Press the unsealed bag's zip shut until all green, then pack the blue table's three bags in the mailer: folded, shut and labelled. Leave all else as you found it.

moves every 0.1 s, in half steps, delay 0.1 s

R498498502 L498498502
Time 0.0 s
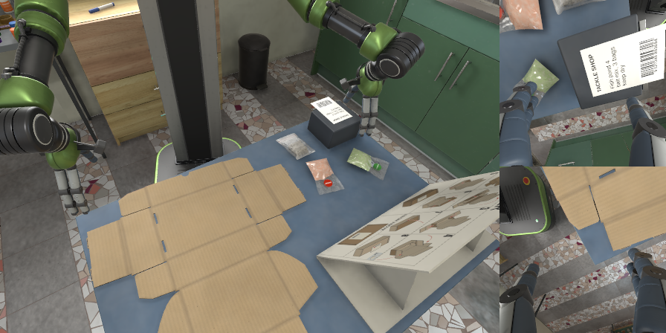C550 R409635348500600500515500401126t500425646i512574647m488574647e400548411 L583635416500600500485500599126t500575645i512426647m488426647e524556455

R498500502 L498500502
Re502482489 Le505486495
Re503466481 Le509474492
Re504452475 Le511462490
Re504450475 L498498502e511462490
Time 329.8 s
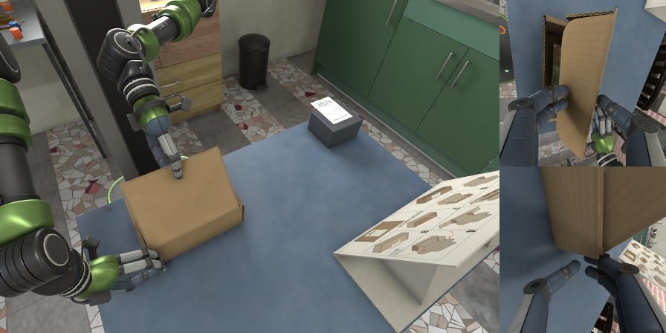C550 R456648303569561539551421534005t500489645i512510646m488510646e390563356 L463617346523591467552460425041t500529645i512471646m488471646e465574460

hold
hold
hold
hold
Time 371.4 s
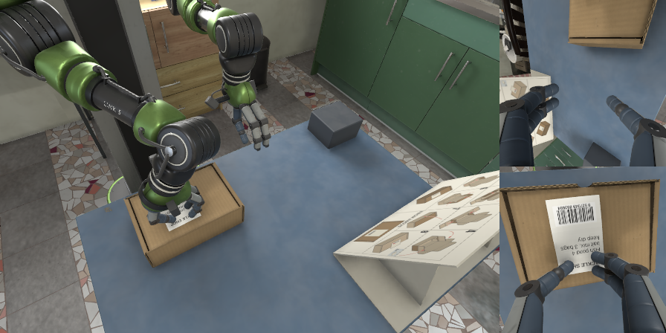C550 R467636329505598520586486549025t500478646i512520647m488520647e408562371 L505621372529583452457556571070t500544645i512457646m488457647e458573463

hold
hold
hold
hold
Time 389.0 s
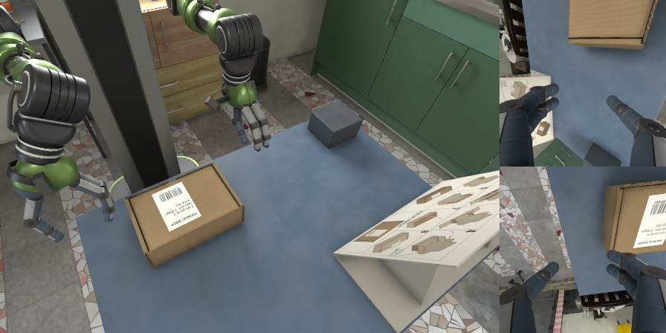C550 R427620314520595476585495552071t500456646i512544647m488543647e368574395 L505621372529583452457556571070t500544645i512457646m488457647e458573463

hold
hold
hold
hold
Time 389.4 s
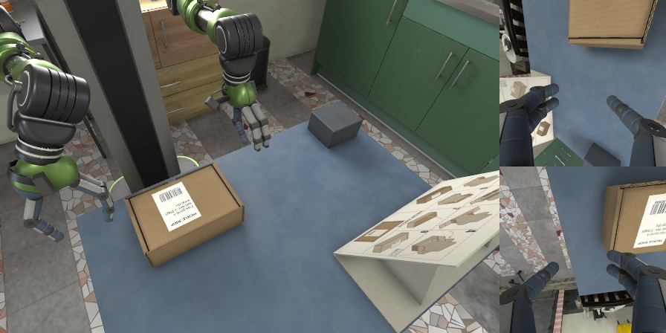C550 R427620314520595476585495552071t500456646i512544647m488543647e368574395 L505621372529583452457556571070t500544645i512457646m488457647e458573463

hold
hold
hold
hold
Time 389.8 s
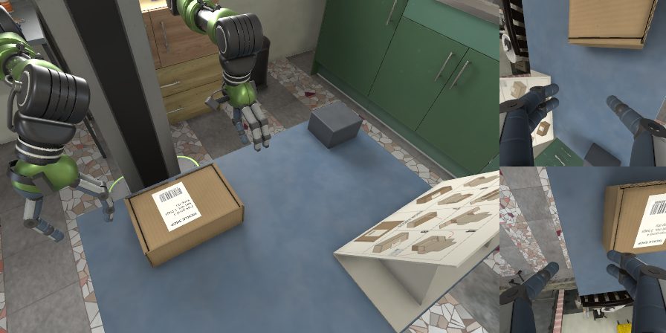C550 R427620314520595476585495552071t500456646i512544647m488543647e368574395 L505621372529583452457556571070t500544645i512457646m488457647e458573463

hold
hold
hold
hold
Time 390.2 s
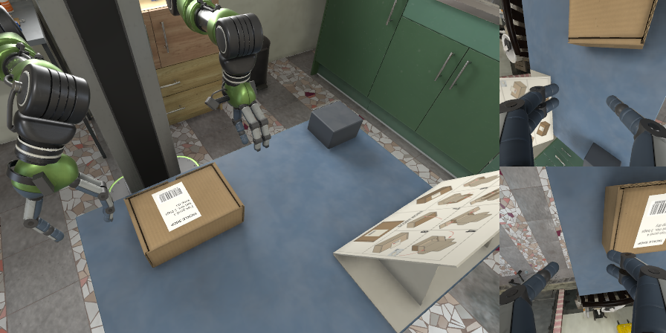C550 R427620314520595476585495552071t500456646i512544647m488543647e368574395 L505621372529583452457556571070t500544645i512457646m488457647e458573463

hold
hold
hold
hold
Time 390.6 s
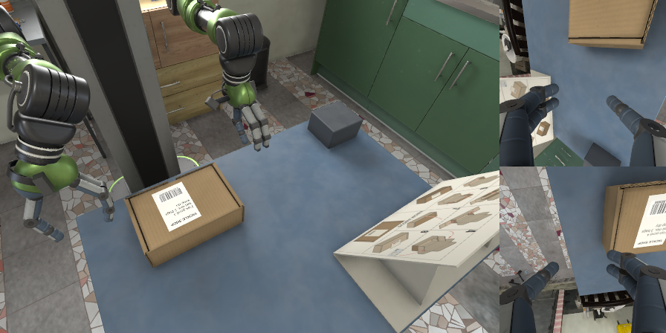C550 R427620314520595476585495552071t500456646i512544647m488543647e368574395 L505621372529583452457556571070t500544645i512457646m488457647e458573463

hold
hold
hold
hold
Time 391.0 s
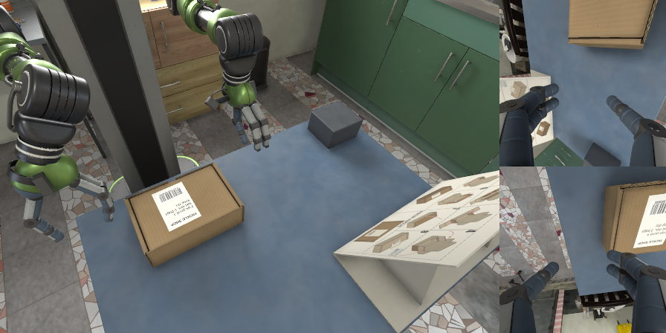C550 R427620314520595476585495552071t500456646i512544647m488543647e368574395 L505621372529583452457556571070t500544645i512457646m488457647e458573463

hold
hold
hold
hold
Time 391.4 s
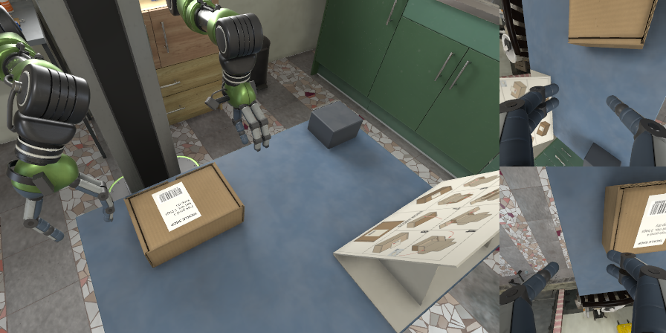C550 R427620314520595476585495552071t500456646i512544647m488543647e368574395 L505621372529583452457556571070t500544645i512457646m488457647e458573463

done
